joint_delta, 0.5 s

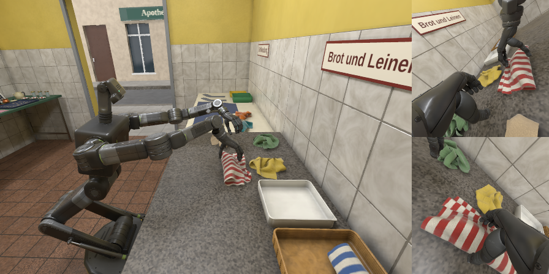R joints 112 12 -97 57 -102 70 -132, 703 -58 58, -8 0 -100, 100 0 -8, 84, tips 15 -3 124, 21 96 126, 4 96 125, -13 96 122, -28 97 106. L joints 97 20 -52 30 108 -67 -58, 757 159 107, 23 -37 -90, -48 76 -44, 49, tips 15 -15 124, 21 -79 125, 4 -79 126, -12 -80 121, -28 -82 109. Torso joints 170. Base. Camera 564 -1005 604, 1 91 -41, 100 -3 -3

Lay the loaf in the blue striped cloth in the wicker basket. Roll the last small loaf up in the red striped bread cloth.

R489503495508491489510499t500500500i500500500m500499500r500500500l500500500 L500500500500500500500501t500500500i500500500m500500500r500500500l500500500 B500500500
